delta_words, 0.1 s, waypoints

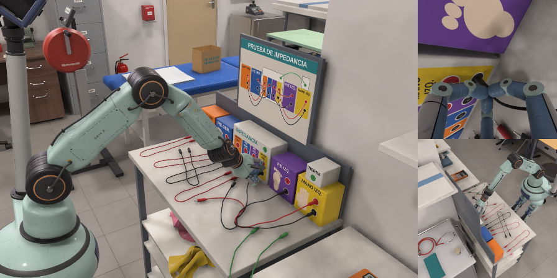R 192 777 1179, 57 68 45, -65 71 -25, 2, tips 0 -7 130, 9 4 132, -9 4 133. Camera 1677, 0 47 88, 100 -1 0

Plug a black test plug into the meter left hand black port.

R down 1 tipaway 0 close 2t500496501i498500498m501500498
